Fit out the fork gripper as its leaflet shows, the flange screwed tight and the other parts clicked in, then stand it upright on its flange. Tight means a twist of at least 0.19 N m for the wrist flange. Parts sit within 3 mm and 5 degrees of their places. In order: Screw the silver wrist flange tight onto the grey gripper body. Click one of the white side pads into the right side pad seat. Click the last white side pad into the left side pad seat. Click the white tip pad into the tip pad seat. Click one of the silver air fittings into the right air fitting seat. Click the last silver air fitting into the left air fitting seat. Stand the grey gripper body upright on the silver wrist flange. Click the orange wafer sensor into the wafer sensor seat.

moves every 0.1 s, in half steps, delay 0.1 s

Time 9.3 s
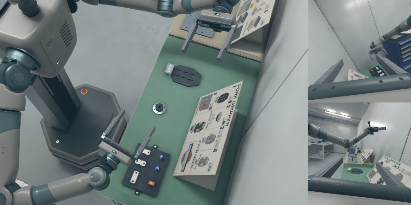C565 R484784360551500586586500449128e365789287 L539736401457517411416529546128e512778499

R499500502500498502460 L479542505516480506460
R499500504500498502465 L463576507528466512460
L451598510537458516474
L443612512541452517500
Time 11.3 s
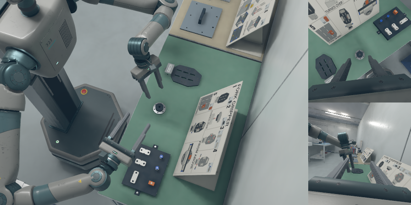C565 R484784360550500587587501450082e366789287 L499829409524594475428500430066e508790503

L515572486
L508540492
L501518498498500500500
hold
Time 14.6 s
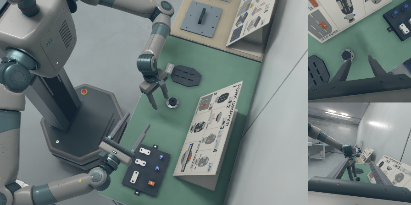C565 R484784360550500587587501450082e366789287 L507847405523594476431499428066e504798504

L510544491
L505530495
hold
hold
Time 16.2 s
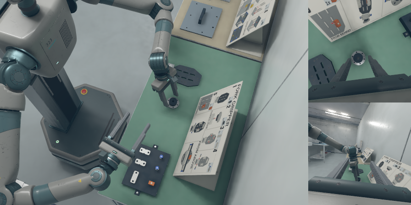C565 R484784360550500587587501450082e366789287 L520852411524594477438497422066e504798511

L507530494
hold
hold
L500510500498500500500
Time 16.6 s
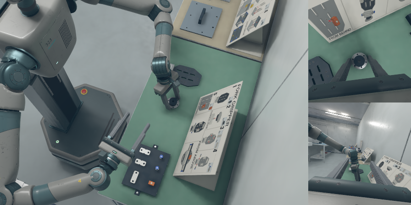C565 R483784360550500587587501450082e366789287 L521856411525594478438498422066e503799510

hold
hold
L497492503
L492474508
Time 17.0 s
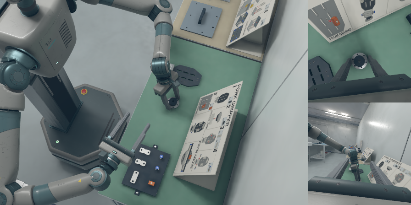C565 R483784360550500587587501450082e366789287 L521856411525594478438499422066e503799510

L487454513496500501500
L485444516
L492470508499498496500
L503504497
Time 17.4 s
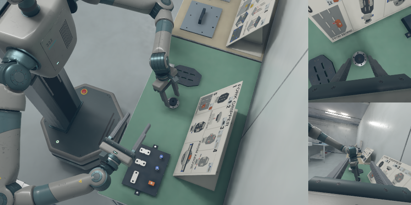C565 R484784360550500587587501450082e366789287 L519849412526594477438497421066e504797512

L510532491
L512538491500500498500
L509528496
L504512499
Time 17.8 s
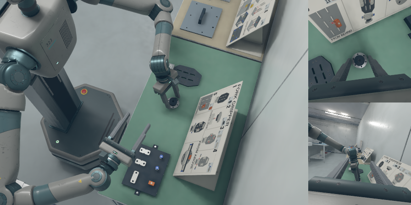C565 R484784360550500587587501450082e366789287 L521854410527594477438499421066e503799511

hold
hold
hold
L497492503502500500500
L497488505502500500460
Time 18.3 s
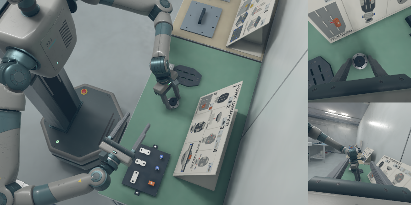C565 R484784360550500587587501450082e366789287 L522855410527593477438499421066e503799510

L497488505502500500460
L497496503502500500490
L499496502500500500490
L499496502500500500490
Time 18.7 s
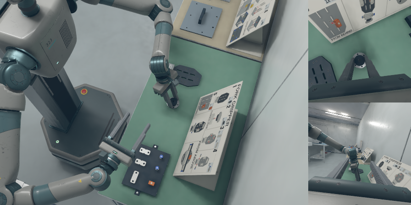C565 R484784360550500587587501450082e366789287 L521854411527594478438500421039e504799510

L499496502500500500490
L499494502
L499474502
L500450502
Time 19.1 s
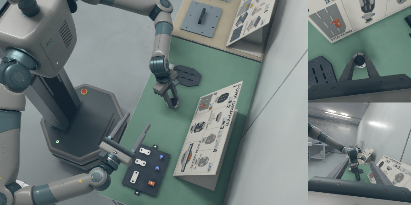C565 R484784360550500587587501450082e366789287 L521853411527594479438500421038e504798510

L500414502498500500500
L496394501495500503500
L492388500479498513500
R499500506 L487402497465498525500e503478557
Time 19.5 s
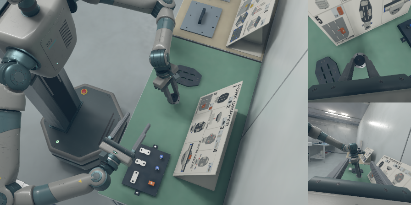C565 R484784360550500587587501450082e366789287 L521837410525593475439495421038e507792510

R509510520 L485428497451496534500e485504584
R519520537 L485450495443496538500
R529532553 L485466495442494541500
R535540561 L485470495440494541500
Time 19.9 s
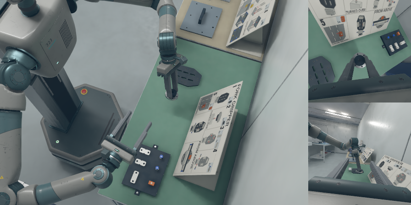C565 R486787365550500587587501450082e370792288 L518826409507585448445459427038e503794525

R536544565500500498500 L485468495442494541500
R539544567 L485466497439494539500
R539544567 L485462497441494539500
R539544567 L485462499439494539500
